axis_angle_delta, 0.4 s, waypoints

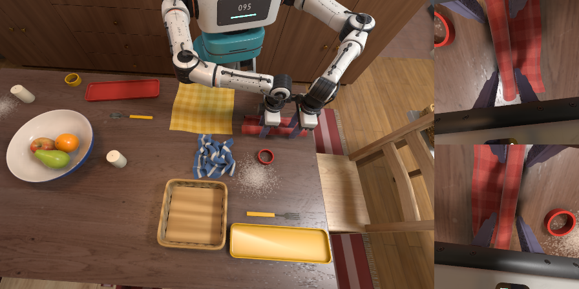R 507 11 21, 0 0 -100, 96 -29 0, 46. L 543 129 21, 0 0 -100, -96 29 0, 38. Base. Camera 866 -285 754, -41 12 -90, 24 97 2

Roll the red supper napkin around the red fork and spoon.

right position: -1.3 -0.1 3.8; gripper: 4.2
left position: -1.1 0.6 3.6; gripper: 3.5
base: 0.0 0.0 0.0
